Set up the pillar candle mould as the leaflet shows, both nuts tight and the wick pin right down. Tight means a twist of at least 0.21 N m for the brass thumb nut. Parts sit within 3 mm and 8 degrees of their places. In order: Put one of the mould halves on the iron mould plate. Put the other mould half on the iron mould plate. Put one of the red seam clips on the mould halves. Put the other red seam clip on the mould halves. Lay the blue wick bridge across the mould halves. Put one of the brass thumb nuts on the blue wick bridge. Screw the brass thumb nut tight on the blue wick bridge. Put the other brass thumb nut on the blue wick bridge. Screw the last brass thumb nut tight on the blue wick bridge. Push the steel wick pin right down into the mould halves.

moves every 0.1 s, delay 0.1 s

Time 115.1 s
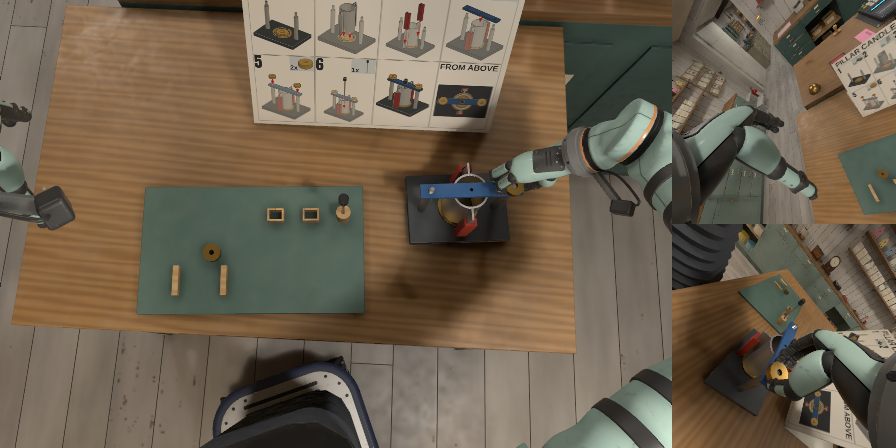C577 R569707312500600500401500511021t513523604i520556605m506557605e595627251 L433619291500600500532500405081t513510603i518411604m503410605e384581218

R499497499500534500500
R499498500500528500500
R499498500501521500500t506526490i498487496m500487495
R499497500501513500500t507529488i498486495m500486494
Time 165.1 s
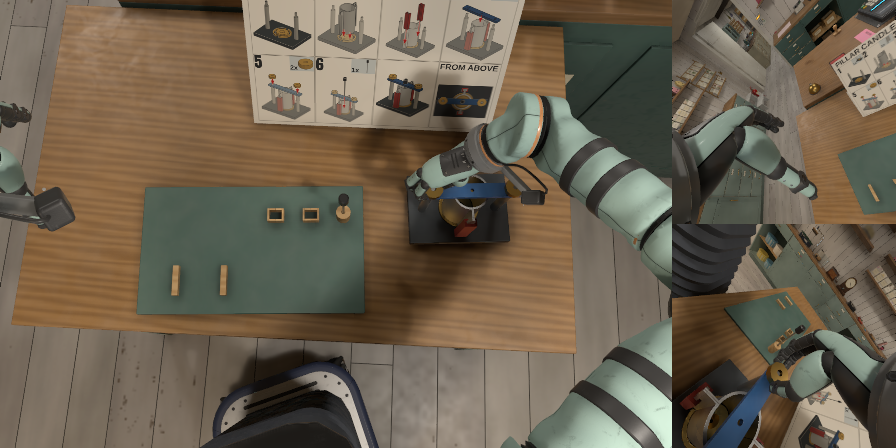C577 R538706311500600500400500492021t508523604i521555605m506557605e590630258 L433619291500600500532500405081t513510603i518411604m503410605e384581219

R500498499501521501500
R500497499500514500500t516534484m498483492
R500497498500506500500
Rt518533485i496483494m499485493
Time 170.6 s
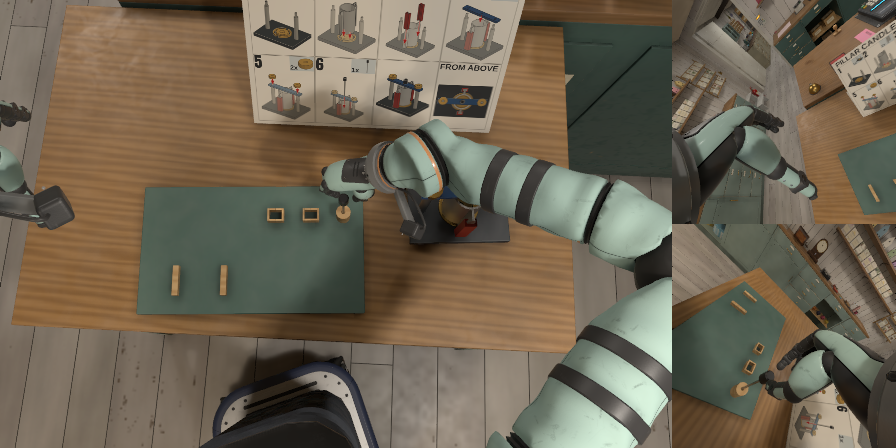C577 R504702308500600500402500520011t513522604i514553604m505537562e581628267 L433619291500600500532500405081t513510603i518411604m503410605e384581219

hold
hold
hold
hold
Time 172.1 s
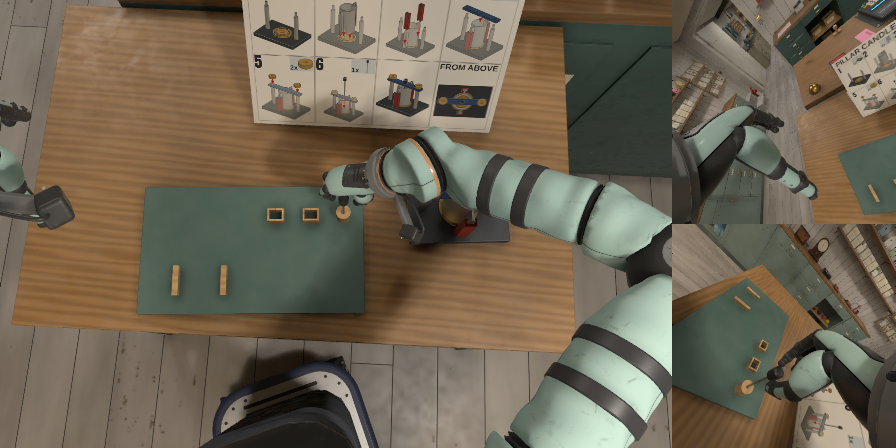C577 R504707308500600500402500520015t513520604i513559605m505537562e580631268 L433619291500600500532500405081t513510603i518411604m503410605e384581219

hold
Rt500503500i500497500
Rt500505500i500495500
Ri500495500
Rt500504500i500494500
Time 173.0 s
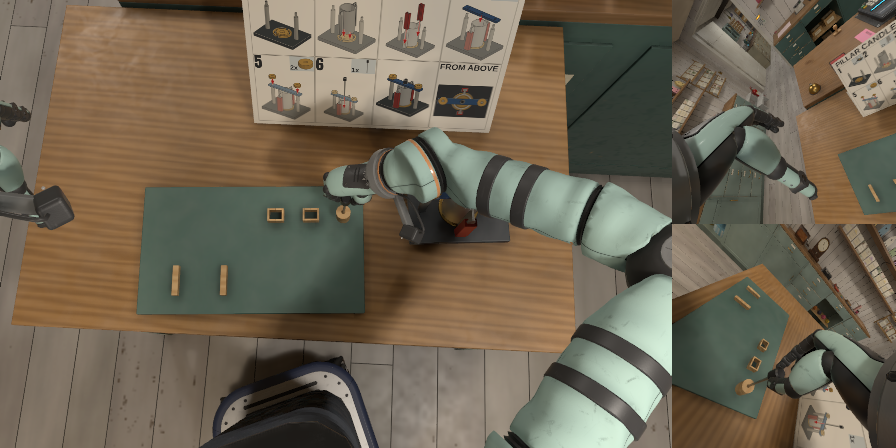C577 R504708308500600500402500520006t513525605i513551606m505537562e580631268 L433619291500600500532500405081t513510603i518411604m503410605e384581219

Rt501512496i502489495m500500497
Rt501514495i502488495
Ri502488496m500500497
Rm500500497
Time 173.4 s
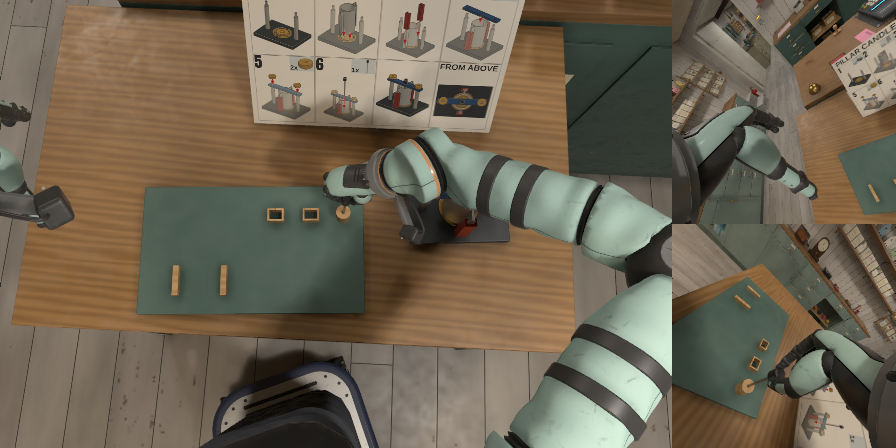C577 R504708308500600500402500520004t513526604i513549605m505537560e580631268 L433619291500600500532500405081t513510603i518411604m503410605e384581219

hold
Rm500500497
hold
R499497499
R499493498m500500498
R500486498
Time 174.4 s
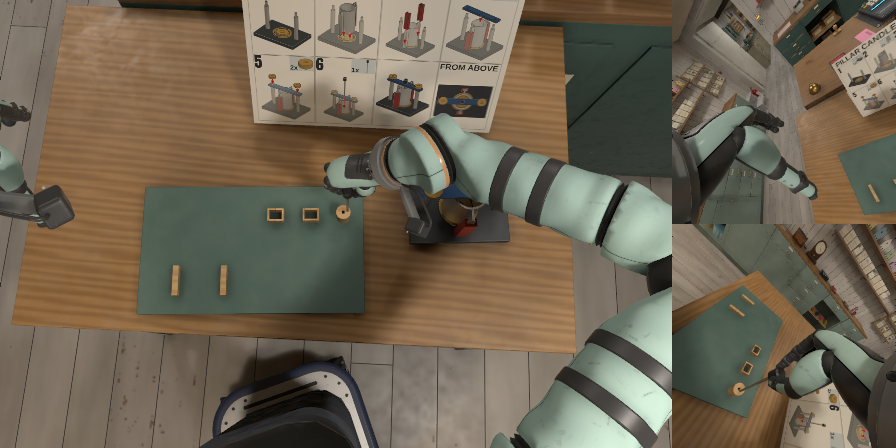C577 R506691308500600500402499519004t512527604i513550605m505538553e584623263 L433619291500600500532500405081t513510603i518411604m503410605e384581219

R533448502499490500500
R546456503499486500500
R558469504499482500500
R565481505498480499500
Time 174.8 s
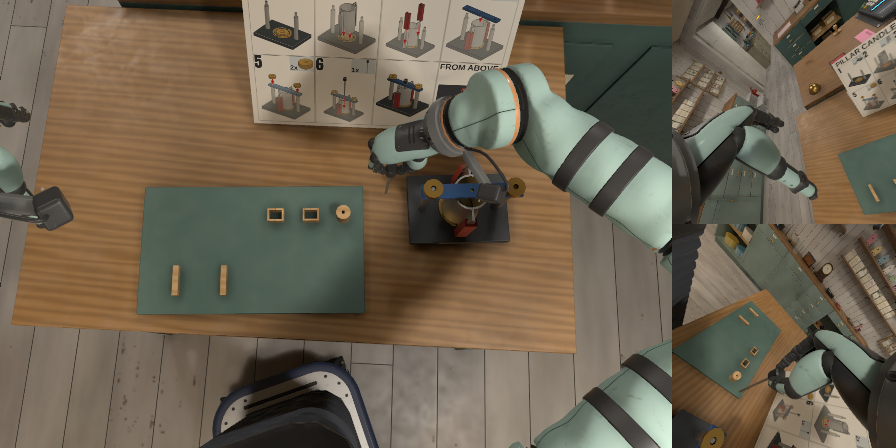C577 R522674309499600500400499502004t512527604i513550605m505538553e589617256 L433619291500600500532500405081t513510603i518411604m503410605e384581219

R562491505498480499500t502512497i502487495
R554500504498483500500
R541508502499487499500
R528513501500491499500
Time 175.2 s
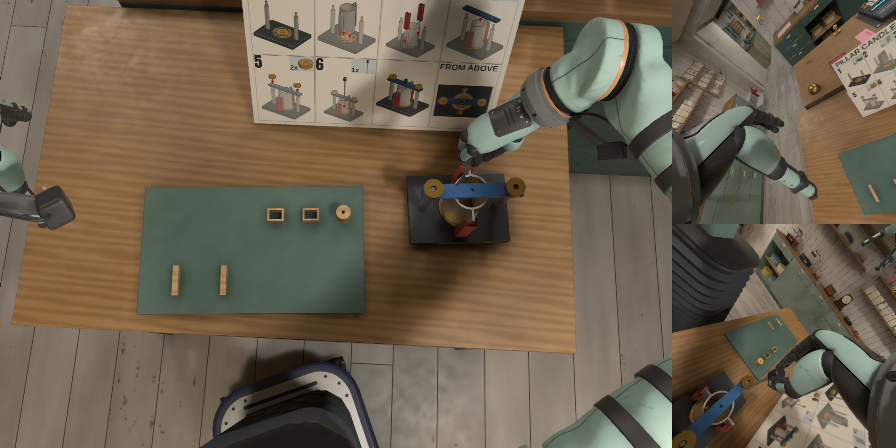C577 R549673311499600498404499474005t513527604i513550605m505538553e592617252 L433619291500600500532500405081t513510603i518411604m503410605e384581219

R515513500500495499500
R506509499
R501504498
R500500498500500499500
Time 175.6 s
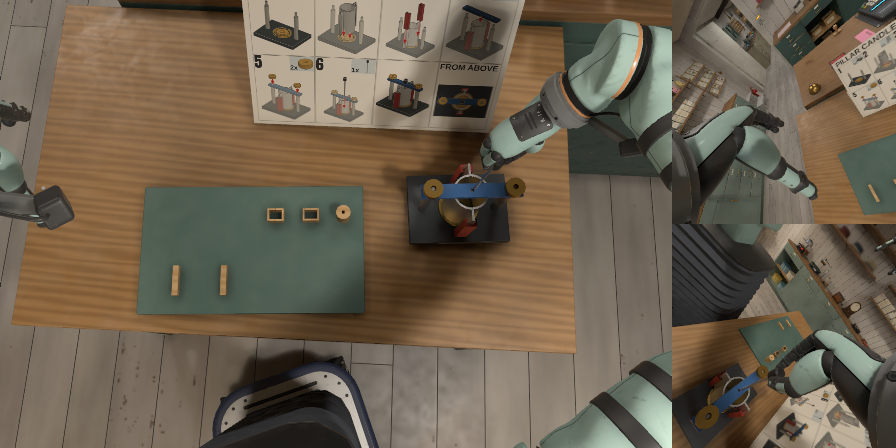C577 R554677311500600498405499469005t513527604i513550605m505538553e591619253 L433619291500600500532500405081t513510603i518411604m503410605e384581219

hold
R499498499
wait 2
R498499499
R498500499
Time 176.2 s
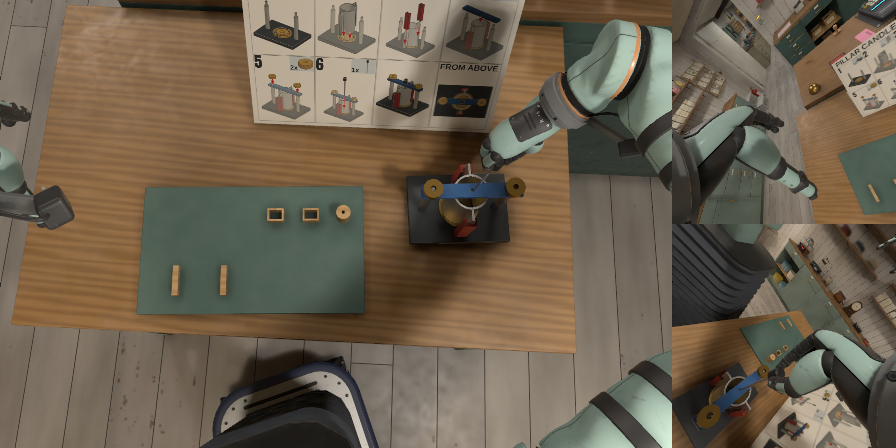C577 R554677311500600498405500469005t513527604i513550605m505538553e591619253 L433619291500600500532500405081t513510603i518411604m503410605e384581219

R498501498
R498501498
R498500499
hold
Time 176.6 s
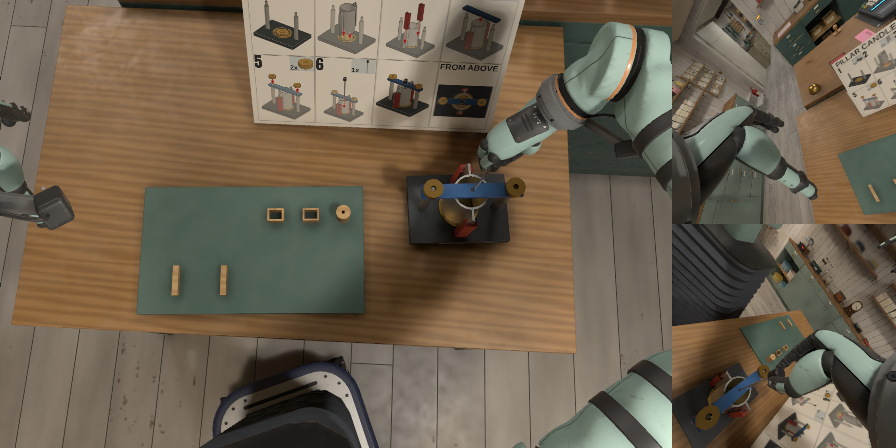C577 R553678311500600498405500469005t513527604i513550605m505538553e591619254 L433619291500600500532500405081t513510603i518411604m503410605e384581219

hold
R499498498
hold
R500499498
R500500498
R499501498
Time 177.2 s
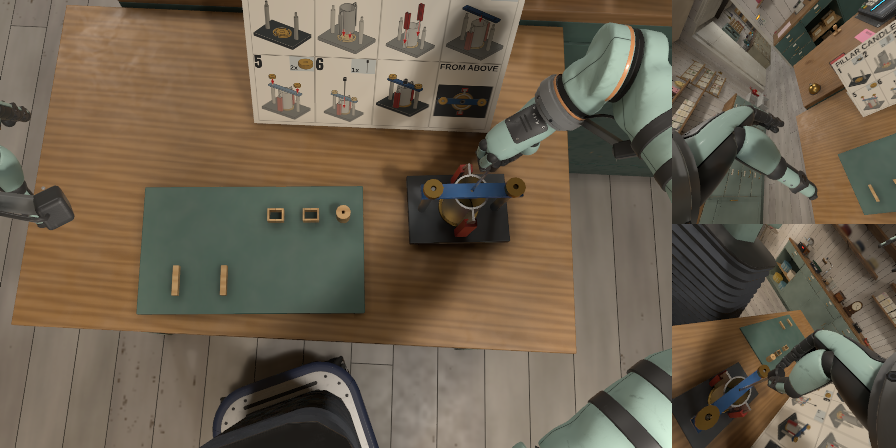C577 R553679311500600498405500469005t513527604i513550605m505538553e591619254 L433619291500600500532500405081t513510603i518411604m503410605e384581219

R499501498
hold
hold
hold
R499501498e498499503
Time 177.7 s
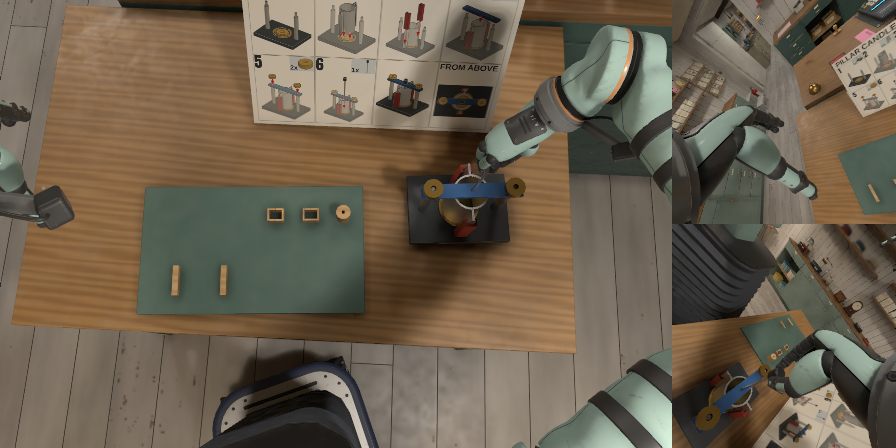C577 R553680311500600498405500469005t513527604i513550605m505538553e591620254 L433619291500600500532500405081t513510603i518411604m503410605e384581219

R499505498e497499505
R498509499
R498513499
R499517498
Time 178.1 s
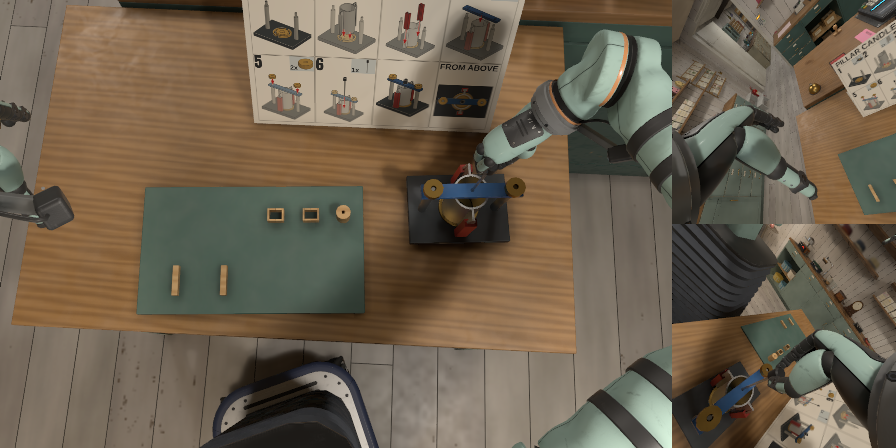C577 R553682311500600498405500469005t513527604i513550605m505538553e591620255 L433619291500600500532500405081t513510603i518411604m503410605e384581219

R500521498
R500524499
R499526499
R499525498
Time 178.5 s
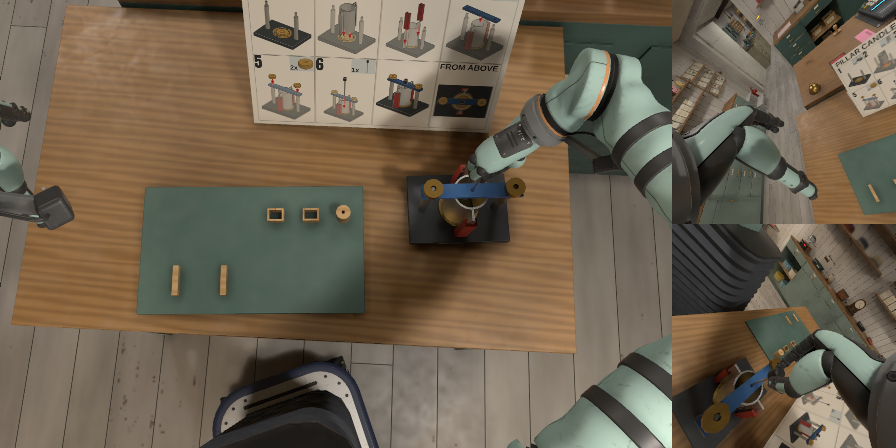C577 R553692311500600497405499469005t513527604i513550605m505538553e590623257 L433619291500600500532500405081t513510603i518411604m503410605e384581219

R499521498
R499516498
R499511498
R500505499
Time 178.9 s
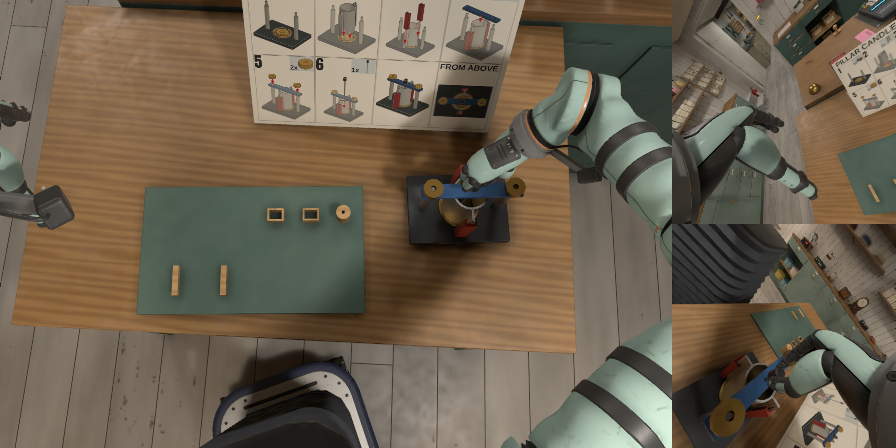C577 R553704311500600497405499469005t513527604i513550605m505538553e589628259 L433619291500600500532500405081t513510603i518411604m503410605e384581219

hold
hold
hold
R499499498
R499501498
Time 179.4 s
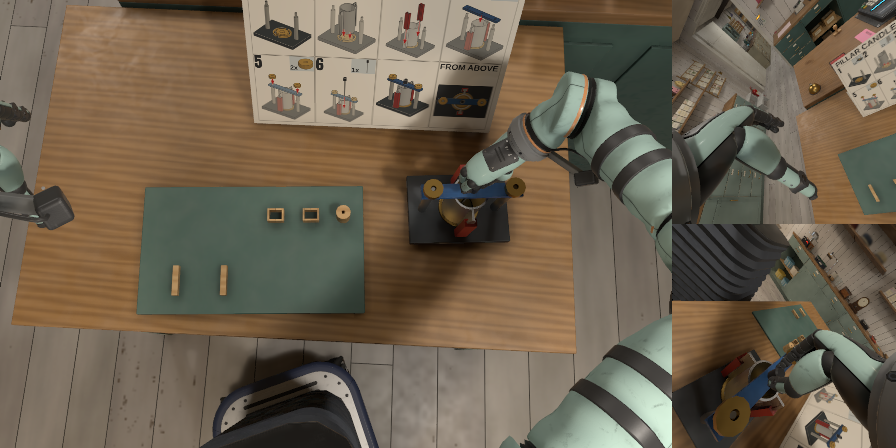C577 R553705311500600498405500469005t513527604i513550605m505538553e589629259 L433619291500600500532500405081t513510603i518411604m503410605e384581219

R499502499
R499502499
R499501499
hold
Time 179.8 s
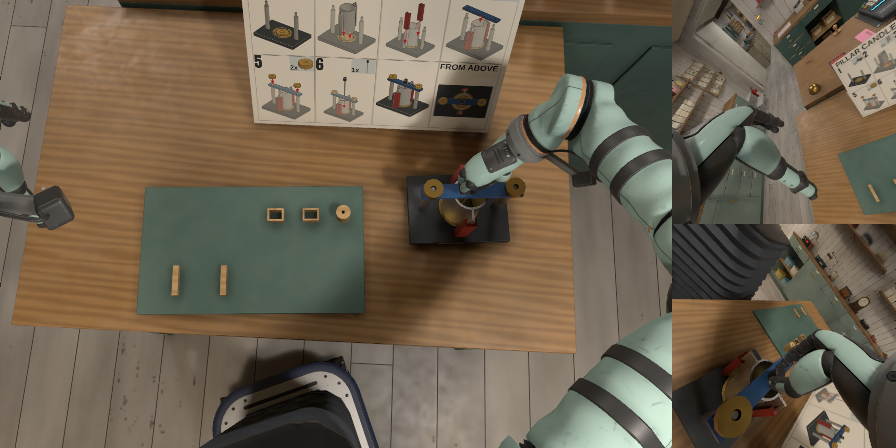C577 R553706311500600498405500469005t513527604i513549605m505538553e588629259 L433619291500600500532500405081t513510603i518411604m503410605e384581219

hold
Rt502513496i502489496
hold
R499498499
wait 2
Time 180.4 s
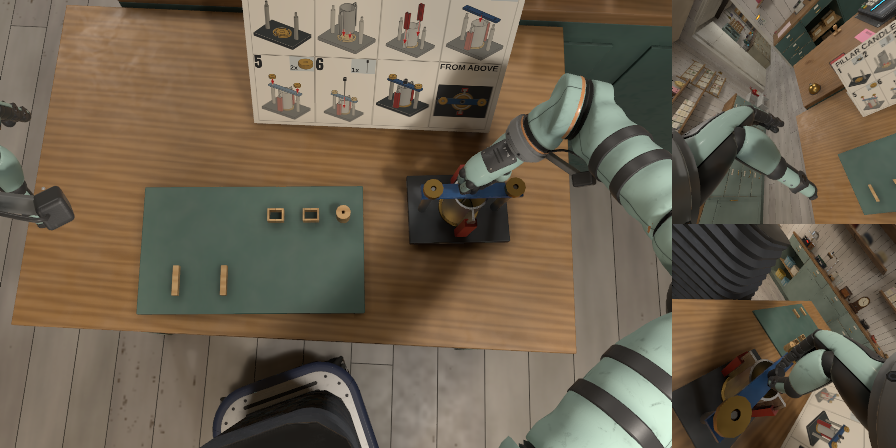C577 R553706312500600498405500469005t513527604i513550605m505538553e588629260 L433619291500600500532500405081t513510603i518411604m503410605e384581219

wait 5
Rt501509497i501492497
Rt500503499i500498499
Rt500499500i500501500
Rt500498500i500501500
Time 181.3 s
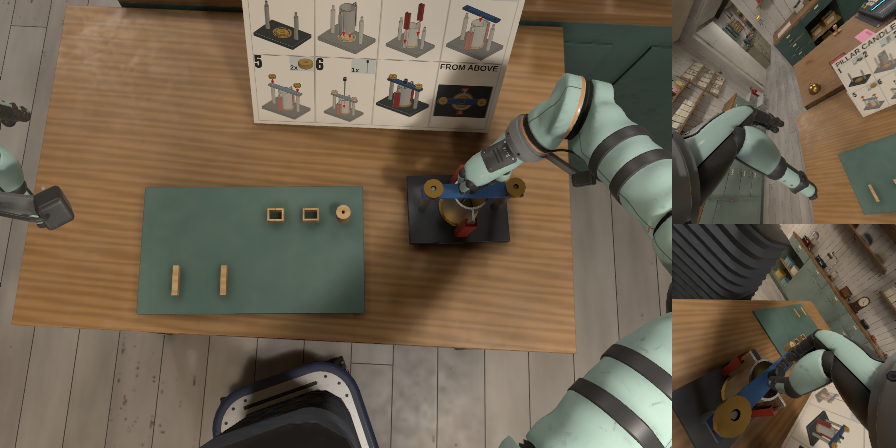C577 R553706311500600498405500469006t513526604i513551605m505538553e588629260 L433619291500600500532500405081t513510603i518411604m503410605e384581219

Rt500498500i500501500
Rt500498500i500502500
Rt500495500i500506500m500500502
Rt500496500m500499503
Rt500498500m500499506
Rm500500505
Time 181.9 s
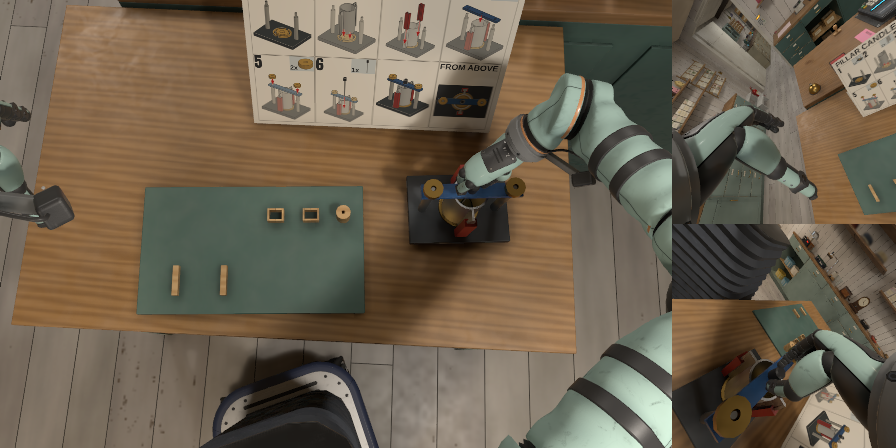C577 R553706311500600498405500469014t513521604i513557605m505538555e588629260 L433619291500600500532500405081t513510603i518411604m503410605e384581219

R499497499m500500505
R500493498m500499503
R500487498m500499503
R500478498
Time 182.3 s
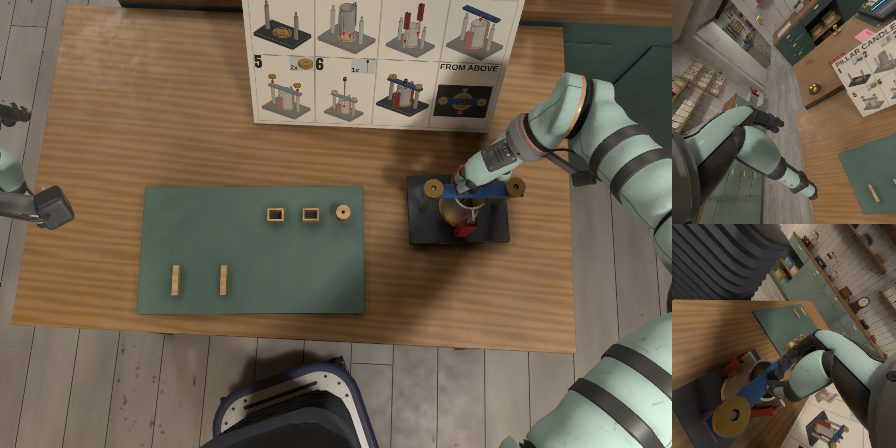C577 R553705311500600498405500469014t513521604i513558605m505537560e588629259 L433619291500600500532500405081t513510603i518411604m503410605e384581219

R500470498
R499466498
R499468498
R499476499
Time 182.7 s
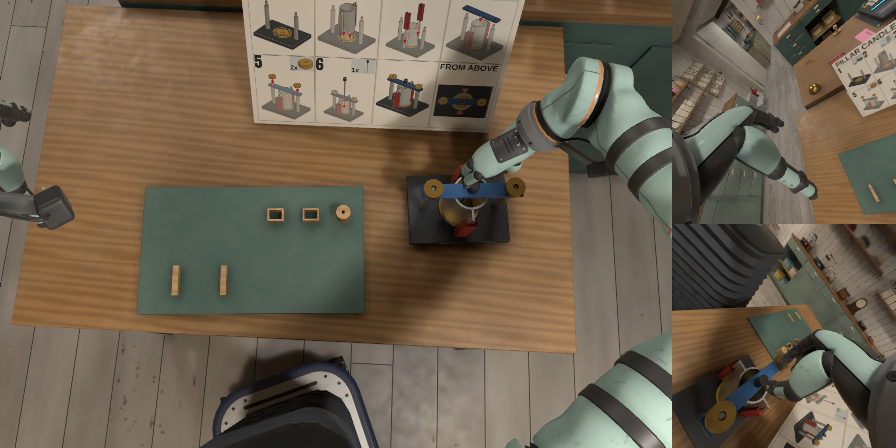C577 R553694311500600498405500469014t513521604i513558605m505536562e590624256 L433619291500600500532500405081t513510603i518411604m503410605e384581219

R499484499
R499492499
hold
hold
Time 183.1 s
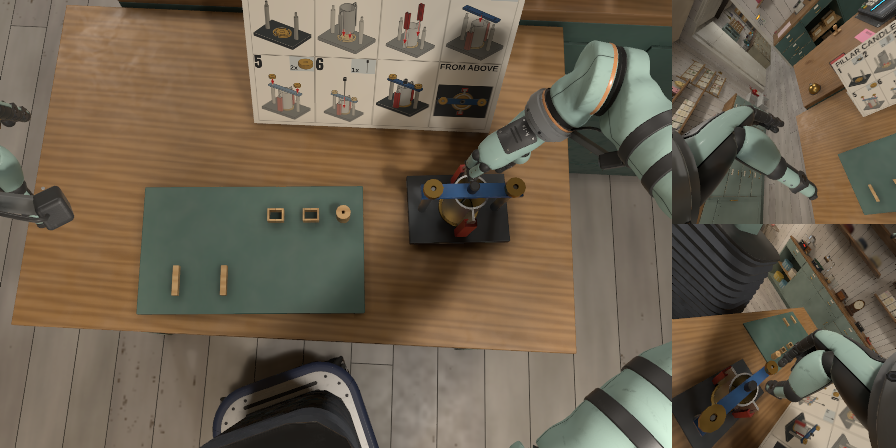C577 R553687311500600498405500469014t513521604i513558605m505536562e591621255 L433619291500600500532500405081t513510603i518411604m503410605e384581219

hold
hold
hold
R499498498
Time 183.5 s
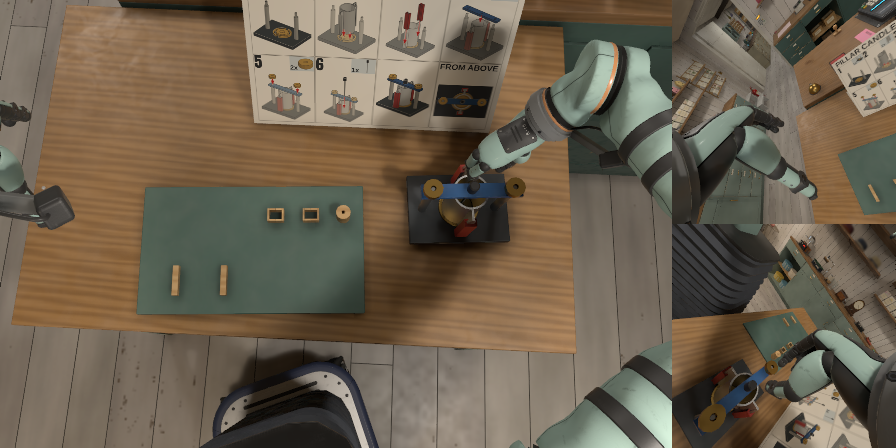C577 R553687311500600498405500469014t513521604i513558605m505536562e591621255 L433619291500600500532500405081t513510603i518411604m503410605e384581219

hold
hold
R499498499
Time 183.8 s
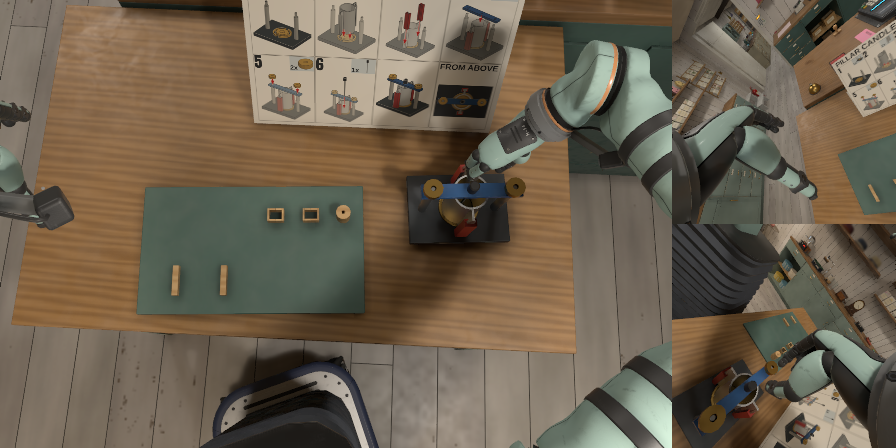C577 R553687311500600498405500469014t513521604i513558605m505536562e591621255 L433619291500600500532500405081t513510603i518411604m503410605e384581219

hold
hold
R499498498
done
